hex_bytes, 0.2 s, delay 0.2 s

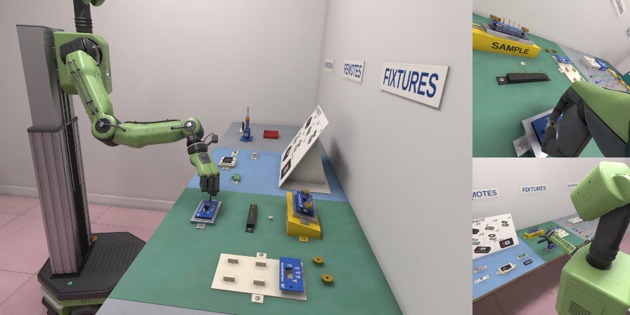R -68 432 914, 2 100 -4, 48 -4 -87, 2, tips 18 33 106, 18 56 108, 6 44 69, -10 42 61. Base. Camera 475, 1 31 95, 100 -4 0

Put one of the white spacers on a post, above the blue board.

7FE80082A8028027EFFFD800800800800800800800800800800800800800800800
